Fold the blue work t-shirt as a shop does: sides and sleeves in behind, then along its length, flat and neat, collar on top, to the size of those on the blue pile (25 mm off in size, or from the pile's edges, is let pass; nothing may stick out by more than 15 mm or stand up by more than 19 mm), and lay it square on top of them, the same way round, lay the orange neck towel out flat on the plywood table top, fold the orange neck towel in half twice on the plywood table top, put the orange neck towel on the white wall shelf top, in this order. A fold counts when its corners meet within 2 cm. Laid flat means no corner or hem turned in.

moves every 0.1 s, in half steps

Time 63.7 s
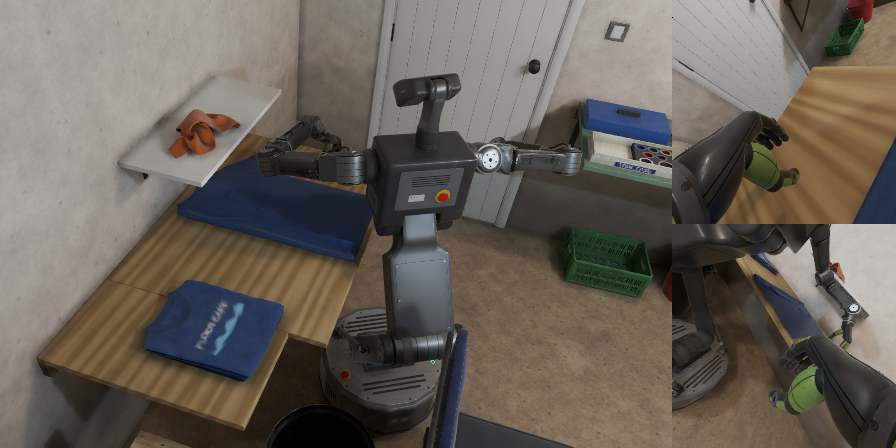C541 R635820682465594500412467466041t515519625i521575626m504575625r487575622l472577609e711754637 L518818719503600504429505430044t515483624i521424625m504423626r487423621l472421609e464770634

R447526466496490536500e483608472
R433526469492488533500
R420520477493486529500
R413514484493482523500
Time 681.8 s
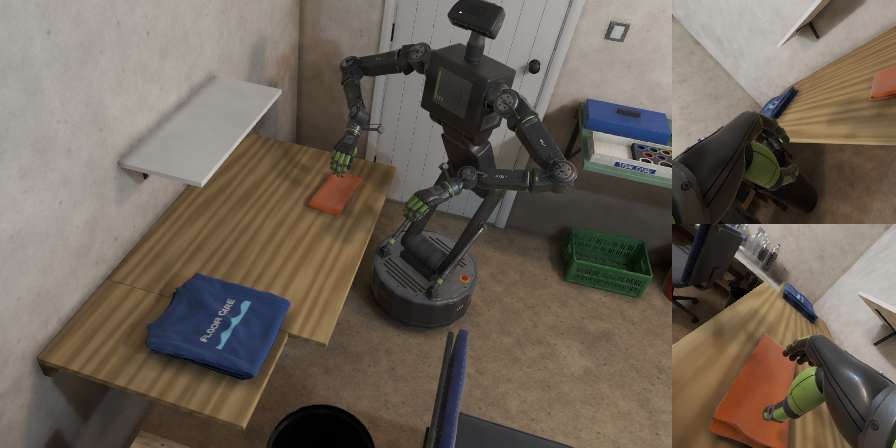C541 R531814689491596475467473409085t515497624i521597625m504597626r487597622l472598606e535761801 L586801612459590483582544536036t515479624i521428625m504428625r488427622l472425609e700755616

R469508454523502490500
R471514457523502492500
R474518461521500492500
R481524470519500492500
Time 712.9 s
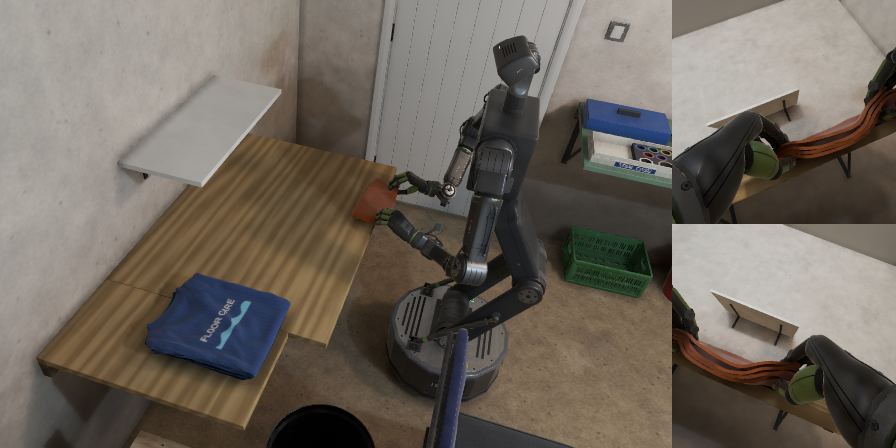C541 R578830684410542489457411513005t517535625i522556626m503556626r488551622l472549609e663790743 L565831642433542561543589486008t516464625i521440626m504441626r487446622l473446609e622797545

Lt506456474i498525488m500515493l500501500
Lt506456473i498525488
Lr500503499
Lm502515493
Lt505457474i497525488r501504499
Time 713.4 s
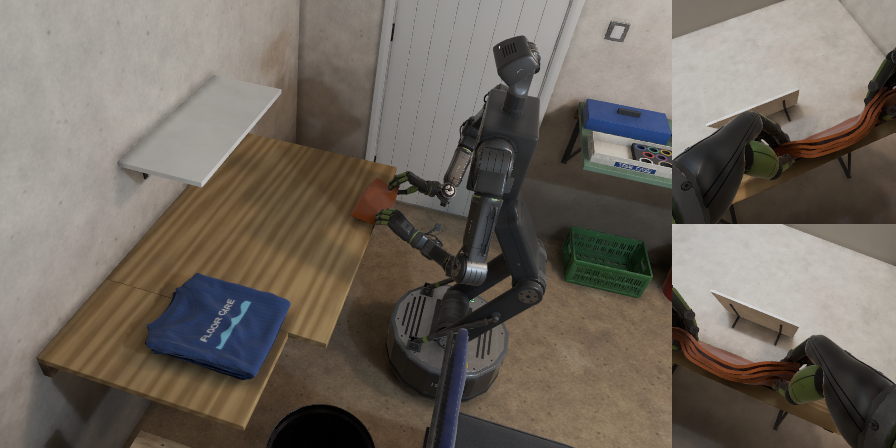C541 R578830684410542489457411513005t517535625i522556626m503556626r488551622l472549609e663790743 L565831642432542561543589486005t516462624i523441626m503441626r487445622l473446609e622797545

Ll500501500
R500494500 L500494500
R498488500498500498500 L498488500500500498500
R494480501498500496500 L496480502498498496500i500526488
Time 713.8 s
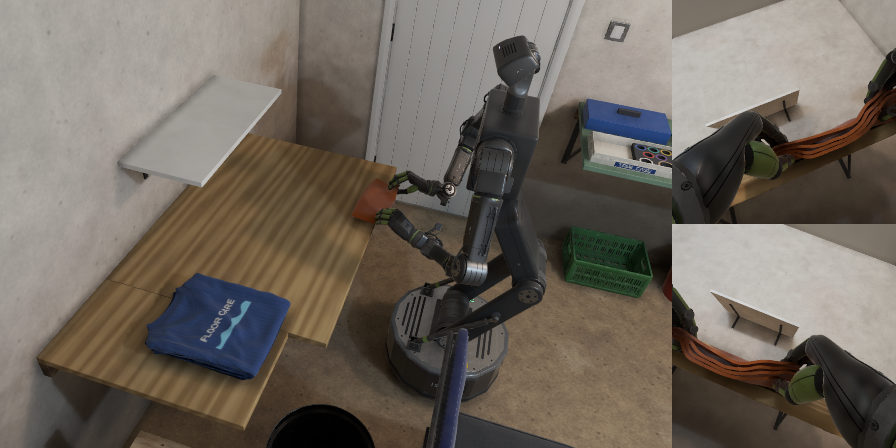C541 R577829684410543488456411514005t517536625i522556626m503555626r488551622l472549609e663790743 L565830643433543561544589486005t515461624i519441626m503442626r488446622l473447609e622797545

R492472501499502494500 L494470501498498496500
R492466503499502492500e496484520 L492464501499500494500
R489460505497500492500t505546473 L488460503499500492500
R485458504497500492500 L485456504499498492500
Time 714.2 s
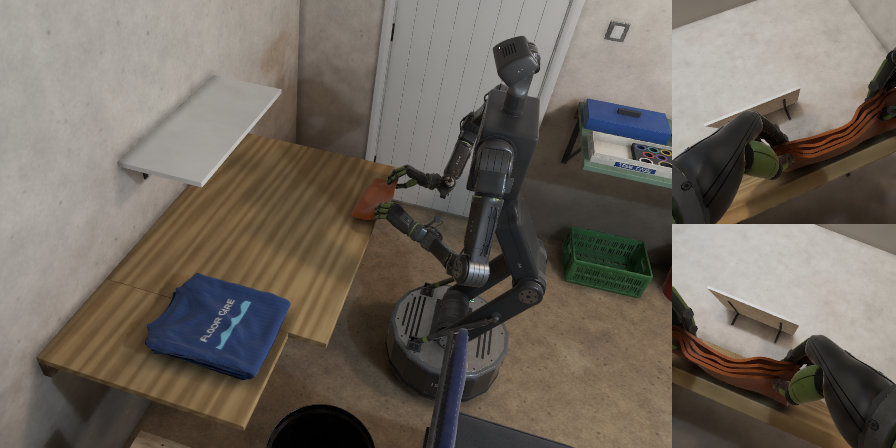C541 R576822685413548488451414515005t517535625i522556626m503555626r488551622l472549609e662787747 L563823643435547560548586485005t516462624i521441626m503442626r488447622l473447609e623795542

R481456506497502492500 L483454504497498492500
R479456508497500492500 L479454504497500492500
R477456508497500492500 L477454506499500492500
R475456507499500492500 L475454505499500490500
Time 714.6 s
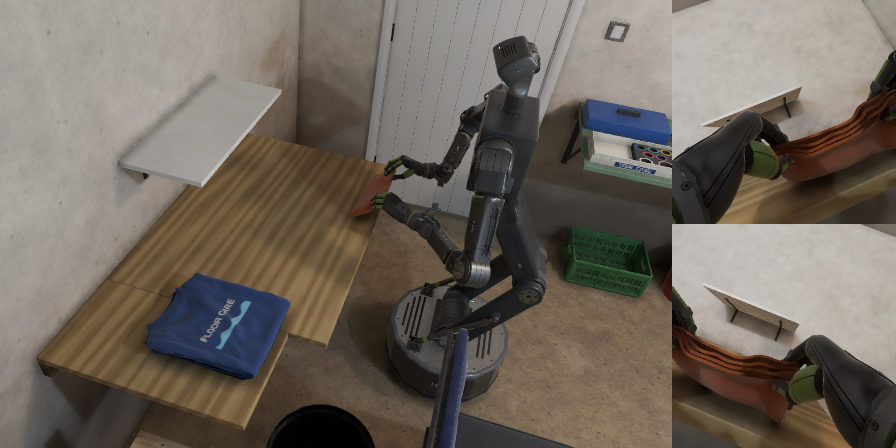C541 R571813687416553487446418517005t516535625i522556626m503555626r488550622l472549609e662783751 L559814644438552558554583484005t516462624i521441626m503442626r488447622l473447609e622794540

R475458505497500490500 L475456507497500490500
R477458508497500492500 L475456507497500492500
R477458508499500494500 L475456507499500494500
R475458507499500494500e479480512 L473456507499500494500
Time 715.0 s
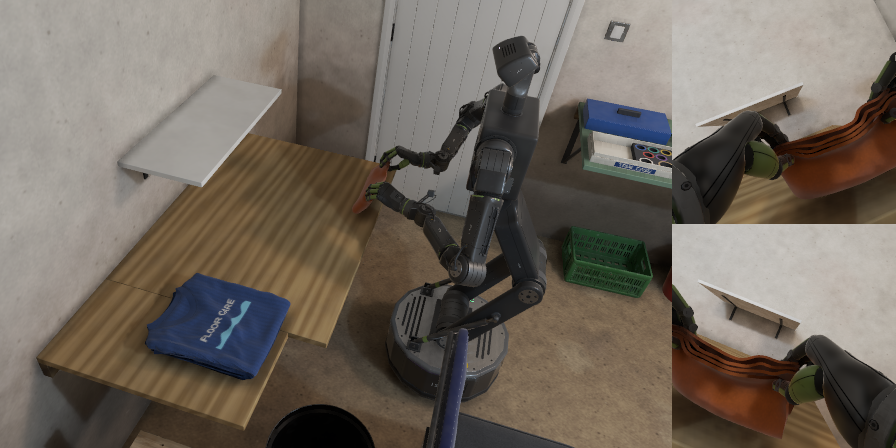C541 R566804688419558486441422519005t516535625i522556626m503555626r488550622l472549609e660779754 L553805646441557557559579482005t516462624i521442626m503442626r488447622l473447609e618794541

R475460507499500494500 L473458507499500494500
R475462509499502494500 L473460507499500494500
R475464507499502494500 L475462505499500494500
R477466508498500496500 L479466506498500496500
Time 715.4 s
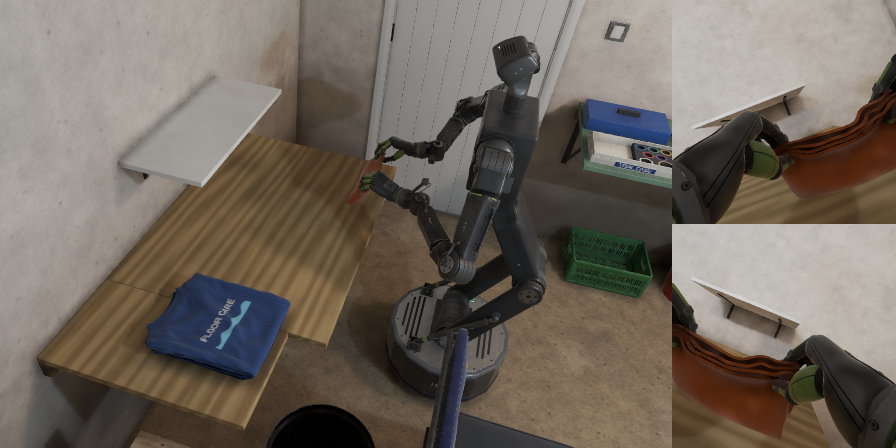C541 R561796690422561486437425520005t516535625i522556626m503555626r488550622l472549609e655775756 L548796648444561557563575481005t516462624i521442626m503442626r488447622l473447609e610792542

R481470506498500496500 L481472504498500496500
R485478504498500496500 L483476504498500496500
R490484503 L488482503e474490503
R494488501 L494488501
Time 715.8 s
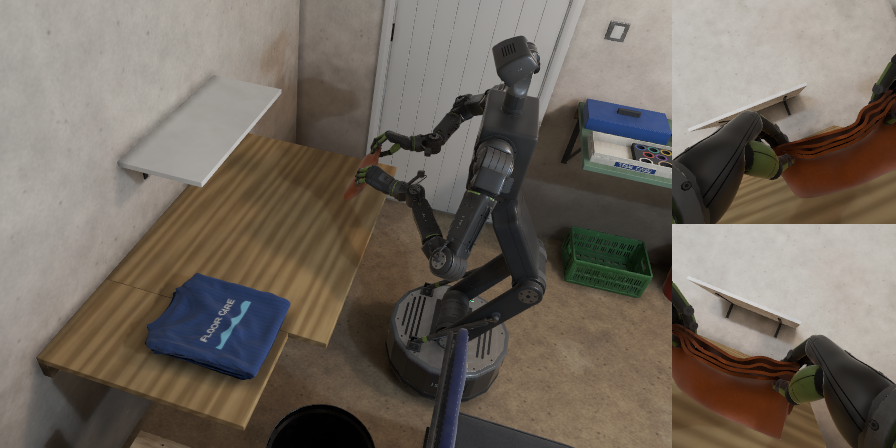C541 R557792691424563485435427520005t516535625i522556626m503555626r488550622l472549609e653773757 L544792649446563556565574480005t515462624i521442626m503442626r488447622l473447609e604790543

R500492500500500500500
hold
hold
hold
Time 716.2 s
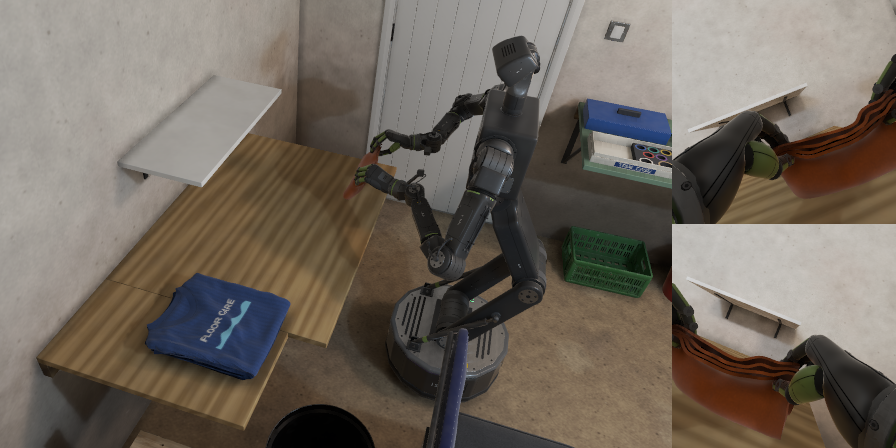C541 R557791691424563485435427520005t516535625i522556626m503555626r488550622l472549609e652773757 L544791649446563556565574480005t515462624i521442626m503442626r488447622l473447609e603790543

hold
hold
L502498498
hold
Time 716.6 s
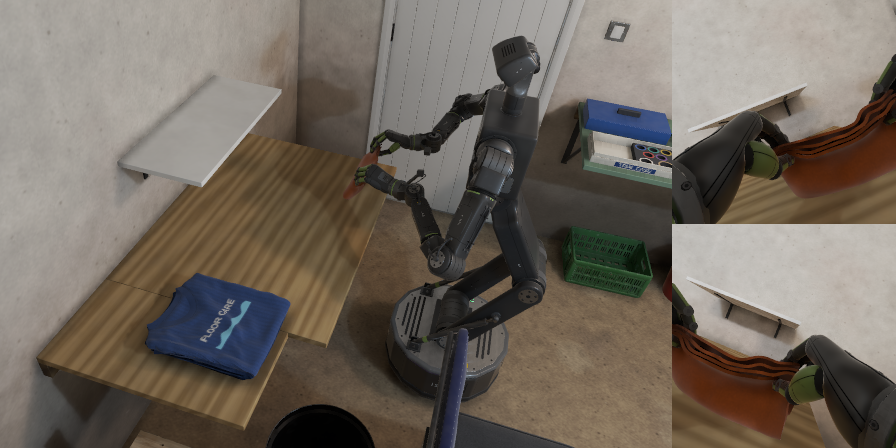C541 R557791691424563485435427520005t516535625i522556626m503555626r488550622l472549609e652773757 L543791649446563556565574480005t515462624i521442626m503442626r488447622l473447609e603790543

hold
hold
hold
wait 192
R500492500 L500490500
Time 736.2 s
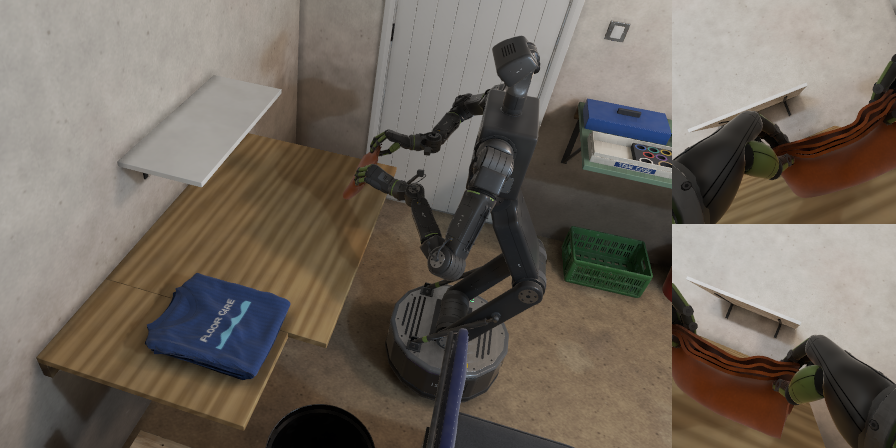C541 R557791691424563485435427520005t516535625i522556626m503555626r488550622l472549609e652773757 L543791649446563556565574480005t515462624i521442626m503442626r488447622l473447609e603789543

R496484502 L496482502
R492476501 L492476501
R490470503500500498500e485484506 L490472503500500498500
R488466503e483480508 L488466503
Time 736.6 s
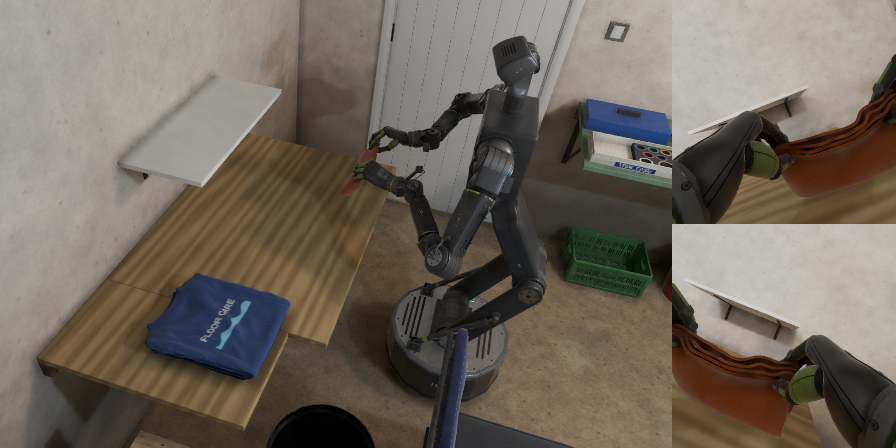C541 R555787691424563485435427520005t516535625i522556626m503555626r488550622l472549609e650771758 L542787650446563556565573480005t515462624i521442626m503442626r488447622l473447609e600788543

R487462505e483480506 L485462504
R483456504e481482506 L481456504
R481452506e479480506 L481452506
R477448508e477476506 L477446508
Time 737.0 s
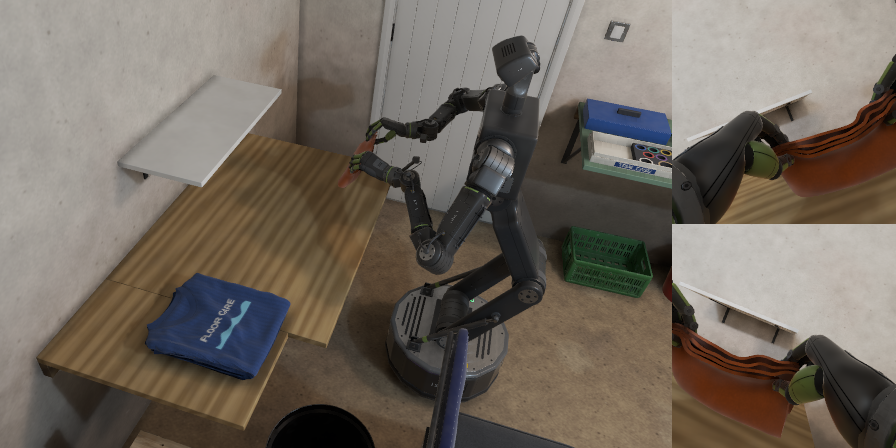C541 R551778693425564485434427520005t516535625i522556626m503555626r488550622l472549609e646767760 L538778651447563556565573480005t515462624i521442626m503442626r488447622l473447609e593785545

R475444509e475474505 L475444509500500498500
R473442509498500498500e473472505 L471444507
R471442507e471472505 L471442507
R471444507e472472503 L471442509
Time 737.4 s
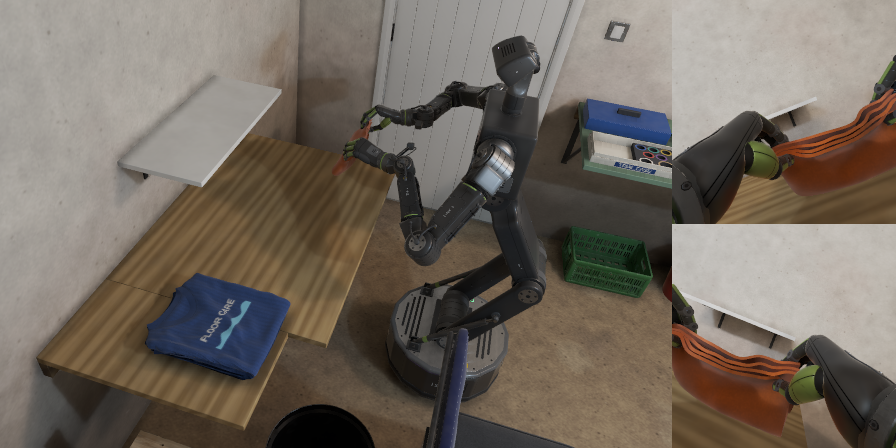C541 R545766695425564484434428521005t516535625i522556626m503555626r488550622l472549609e641761761 L531766653447564556566572480005t515462624i521442626m503442626r488447622l473447609e583780549

R471446509e474472501 L471444509498500500500
R471444511e476470501 L471446509
R471444511e474468499 L471446509
R469446509 L469448509500500498500
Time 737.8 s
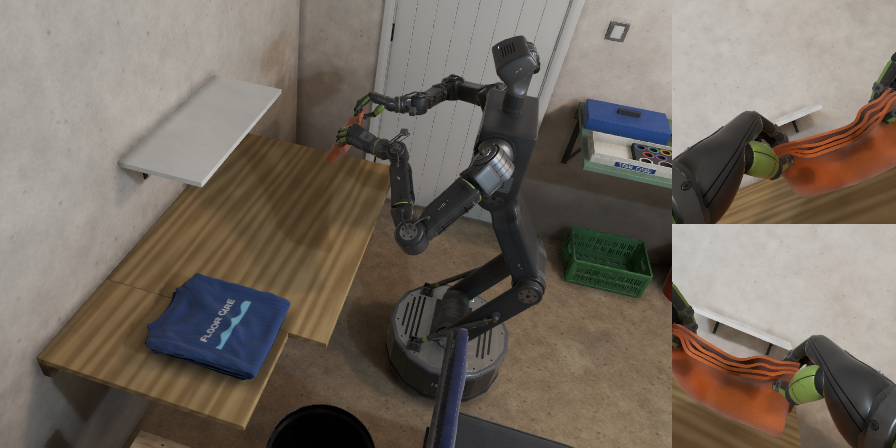C541 R538755697425564484434428521005t516535625i522556626m503555626r488550622l472549609e636755761 L525755655447564555566572479005t515462624i521442626m503442626r488447622l473447609e575773553

R469448509 L467446508
R469448511500500498500 L467446508
R467448510 L467448508
R467448510 L467448508
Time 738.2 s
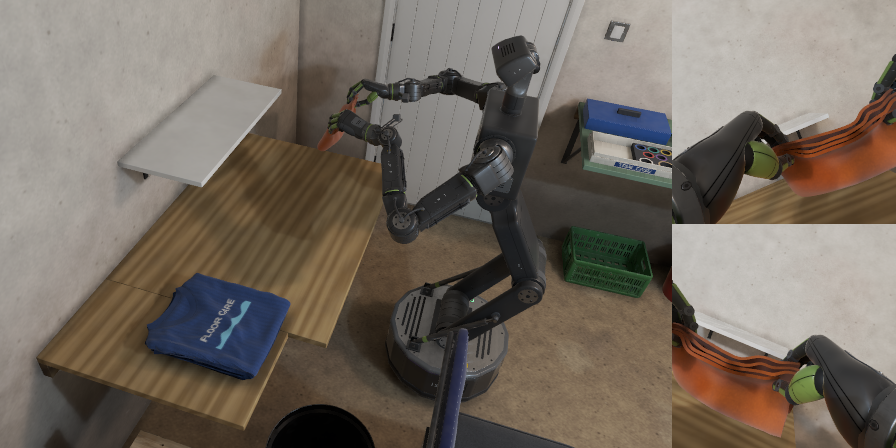C541 R530744699426565484433429520005t516535625i522556626m503555626r488550622l472549609e630749761 L517744657448565555567571479005t515462624i521442626m503442626r488447622l473447609e568767558

R467448510 L467448510
R464448512e475468493 L465450510e473462523
R462450512e473464491 L463450510
R463450510498500500500 L463450510500500498500
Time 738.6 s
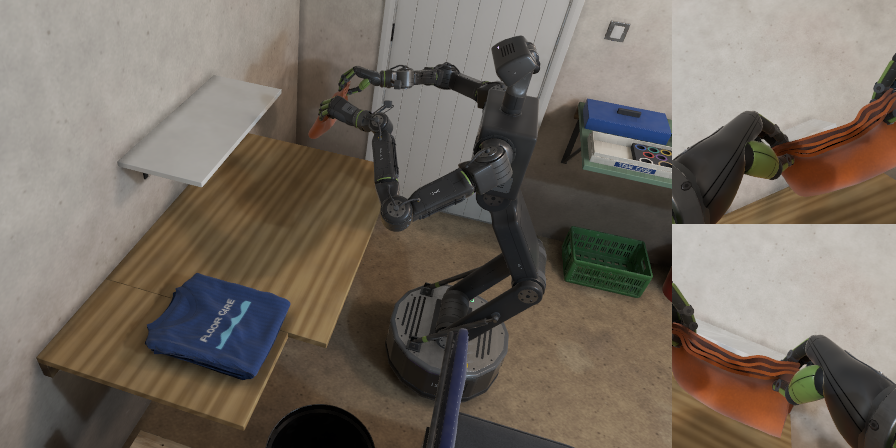C541 R522734702426565484433429520005t516535625i522555626m503555626r488550622l472549609e625742759 L509734660448565555567571479005t515462624i521442626m503442626r488447622l473447609e563759562

R462452512 L462452512
R462452512 L463452510
R462454512 L463454510
R465456510 L465456510
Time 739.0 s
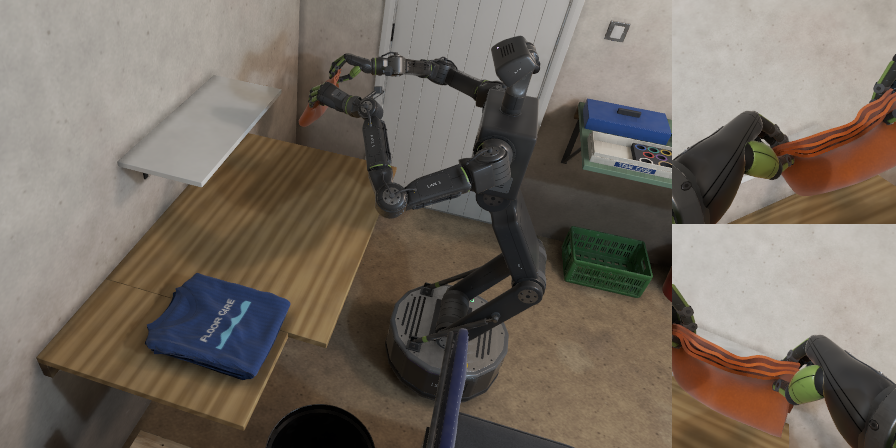C541 R513724704426565483433429521005t516535625i522555626m503555626r488550622l472549609e619736757 L500724663449566555568571479005t515462624i521442626m503442626r488447622l473447609e558752568

R469460511500502500500 L467460510
R473464509 L469466507
R475468507500500500500 L475470507
R477472506 L477472506
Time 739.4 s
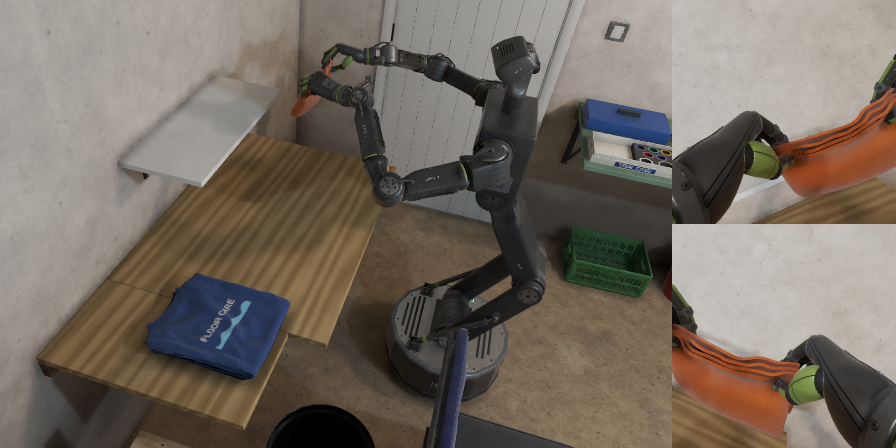C541 R506716707426565484433429521005t516535625i522555626m503555626r488550622l472549609e615732754 L493716665449566555567571479005t515462624i521442626m503442626r488447622l473447609e556746573

R481478506 L481476506
R485482504500500500500 L485480504
R490486503e493482493 L490486503
R496490502e494488495
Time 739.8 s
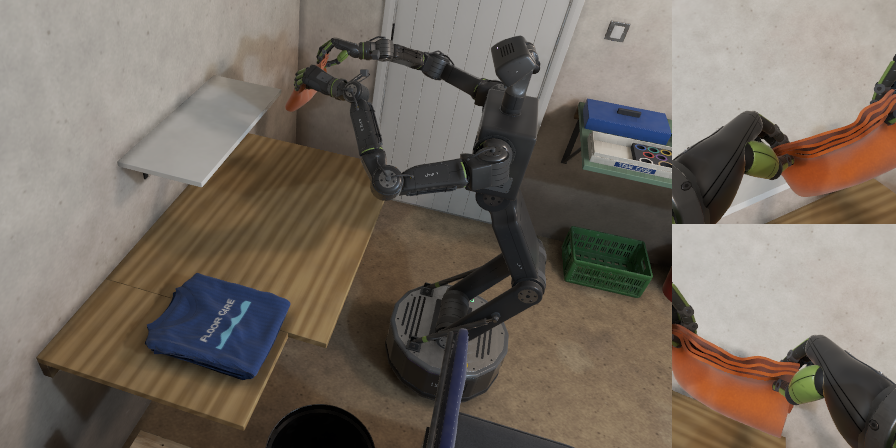C541 R502713708426566484432429521005t516535625i522555626m504555626r488550622l472549609e613729752 L489713666449565556567571479005t515462624i521442626m503442626r488447622l473447609e555743576

hold
hold
L502496498
hold
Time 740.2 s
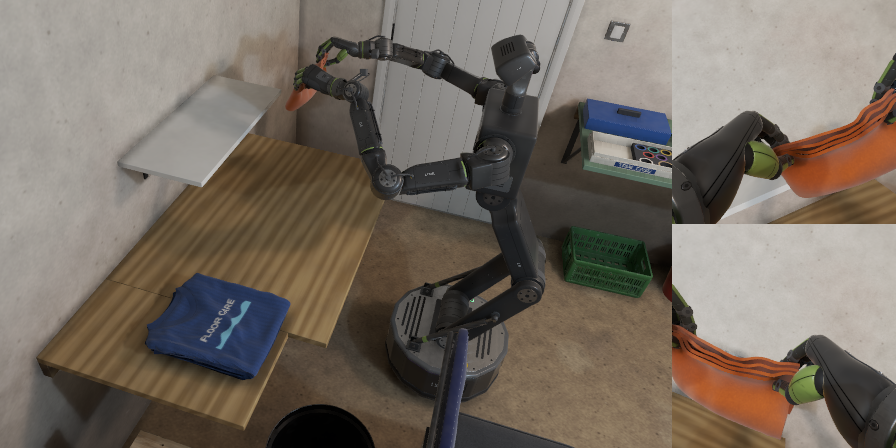C541 R502712708426566484432429521005t516535625i522555626m504555626r488550622l472549609e613728752 L488712666449565556567571479005t515462624i521442626m503442626r488447622l473447609e555742576

hold
L504496498
R504496496
L504496496
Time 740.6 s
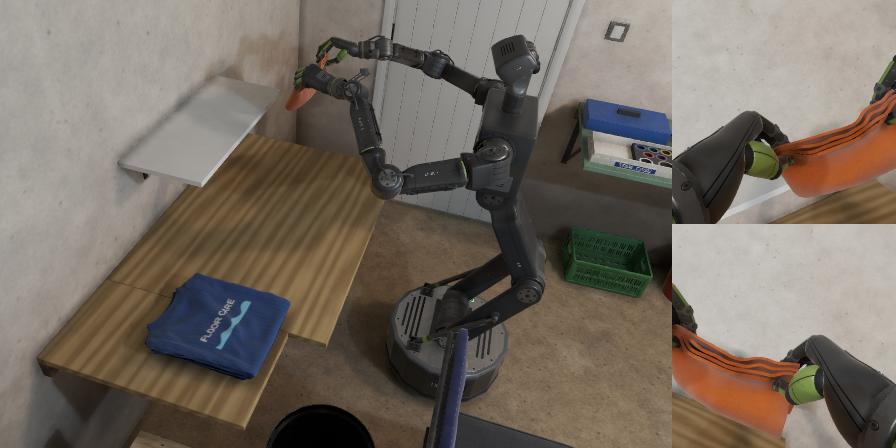C541 R502712708426566484432429521005t516535625i522555626m504555626r488550622l472549609e613728752 L489712666449565556567571479005t515462624i521442626m503442626r488447622l473447609e555742576

hold
hold
hold
R502498500
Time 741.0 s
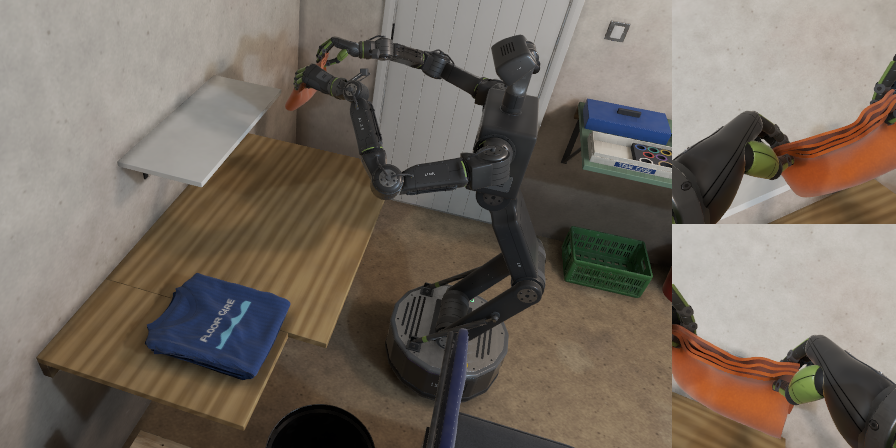C541 R502712708426566484433429521005t516535625i522555626m504555626r488550622l472549609e613728752 L489712666449565556567571479005t515462624i521442626m503442626r488447622l473447609e555742576

hold
hold
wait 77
B501501500
B506504500
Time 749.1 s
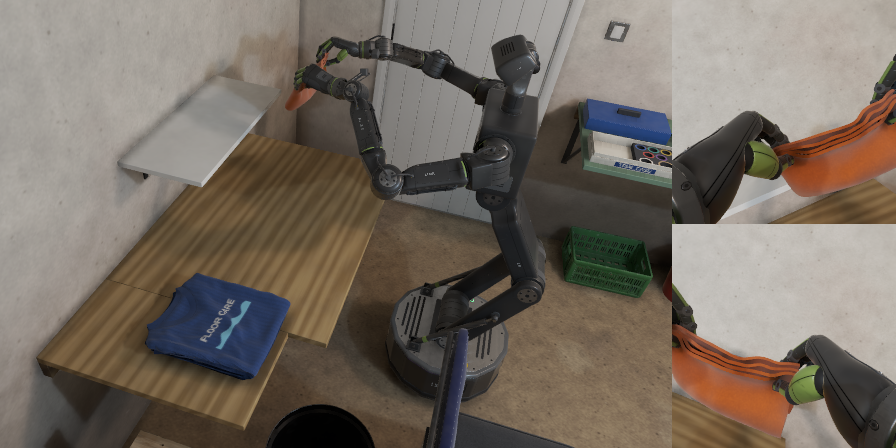C541 R502712708426565484433429521005t516535625i522555626m504555626r488550622l472549609e613728752 L489712666449565556567571479005t515462624i521442626m503442626r488447622l473447609e555742576

B514508500
R496500496500500498500 L496500498500500498500 B523513499
B530518499
B537522499
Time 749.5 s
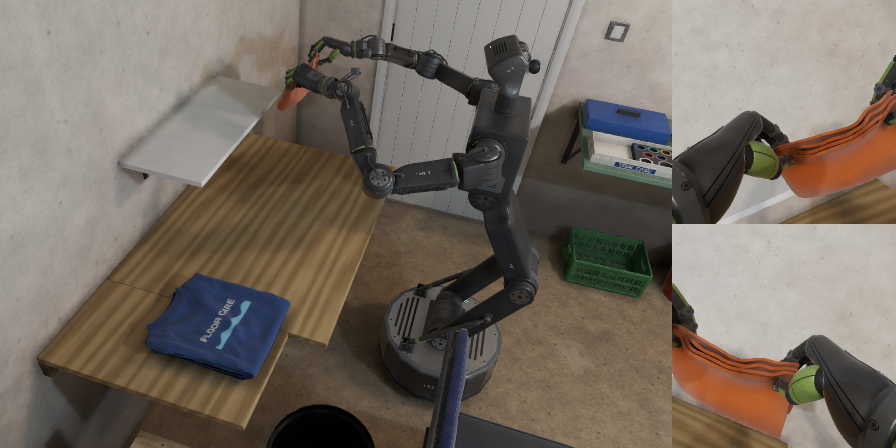C541 R492712706426566484432430521005t516535625i522555626m504555626r488550622l472549609e602728749 L479712665449566555568571479005t515462624i521442626m503442626r488447622l473447609e545742574

B542525499
B547527499
B549529499
B550530499
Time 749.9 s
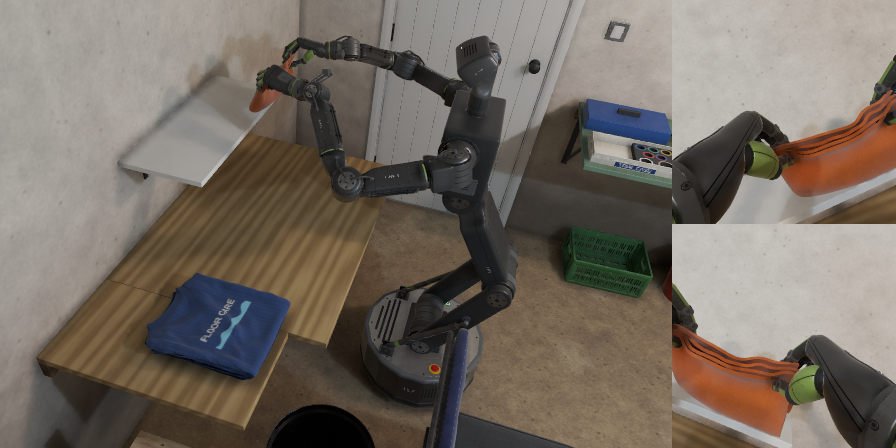C541 R470712701427566484432430521005t516535625i522555626m503555626r488550622l472549609e581728744 L456712659449566556568570479005t515462624i521442626m503442626r488447622l473447609e522742569

B550530499
B549529499
B546527499
B541524499
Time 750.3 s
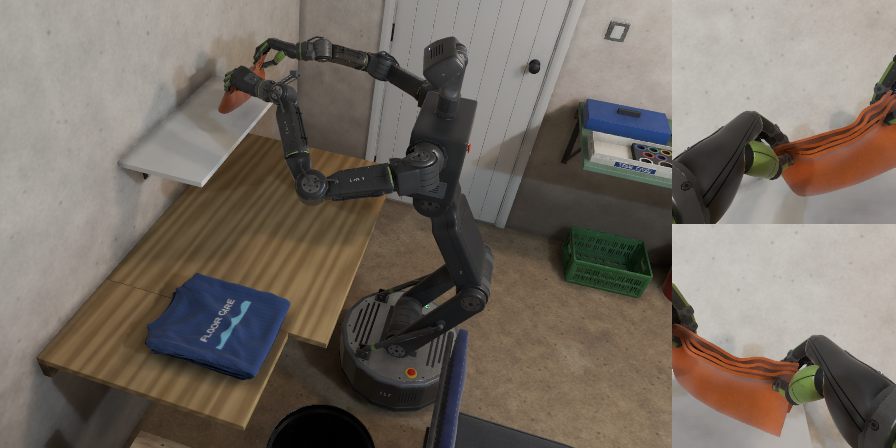C541 R446712695427566484432430522005t516535625i522555626m503555626r488550622l472549609e558728739 L432712654449566556568570479005t515462624i521442626m503442626r488447622l473447609e498742563

B536521500
B529518500
B522513499
B514508499
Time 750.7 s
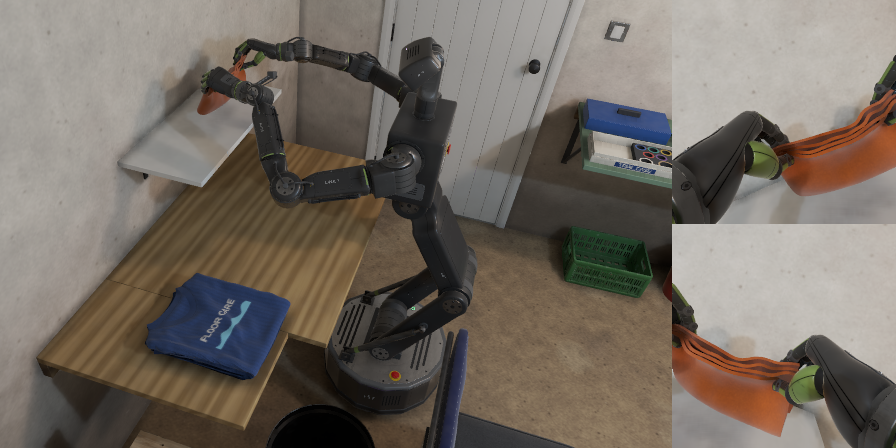C541 R431712692427566484432430522005t516535625i522555626m503555626r488550622l472549609e543728735 L417712650450566556568570478005t515462624i521442626m503442626r488447622l473447609e483742560

hold
hold
hold
hold
